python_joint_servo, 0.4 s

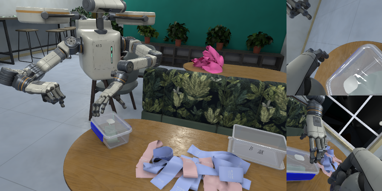R joints 44 51 -13 63 111 -84 -69, 510 -293 202, 23 45 -86, 41 76 50, 0, tips 21 44 80, 17 47 124, 6 44 75, -10 40 66, -22 39 60. L joints 80 14 -84 78 75 -52 -20, 519 -89 136, 30 6 -95, -18 98 1, 96, tips 15 26 115, 20 -126 111, 4 -125 111, -13 -120 110, -30 -107 99. Torso joints 367. Camera 1313 -322 566, -83 41 -39, 43 90 4
right.servo_j([0.764, 0.896, -0.225, 1.108, 1.942, -1.464, -1.197])
right.gripper.move(0.000)
right.move_thumb(0.021, 0.044, 0.080)
right.move_index(0.017, 0.047, 0.124)
right.move_middle(0.006, 0.044, 0.075)
right.move_ring(-0.010, 0.040, 0.066)
right.move_little(-0.022, 0.039, 0.060)
left.servo_j([1.404, 0.236, -1.473, 1.358, 1.309, -0.900, -0.347])
left.gripper.move(0.096)
left.move_thumb(0.015, 0.026, 0.115)
left.move_index(0.020, -0.126, 0.111)
left.move_middle(0.004, -0.125, 0.111)
left.move_ring(-0.013, -0.120, 0.110)
left.move_little(-0.030, -0.107, 0.099)
torso.move(0.367)

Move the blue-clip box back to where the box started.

right.move_index(0.017, 0.048, 0.125)
left.servo_j([1.398, 0.238, -1.477, 1.363, 1.301, -0.894, -0.342])
left.move_thumb(0.015, 0.033, 0.110)
left.move_index(0.021, -0.124, 0.112)
left.move_middle(0.004, -0.125, 0.113)
left.move_ring(-0.013, -0.125, 0.109)
left.move_little(-0.029, -0.121, 0.089)
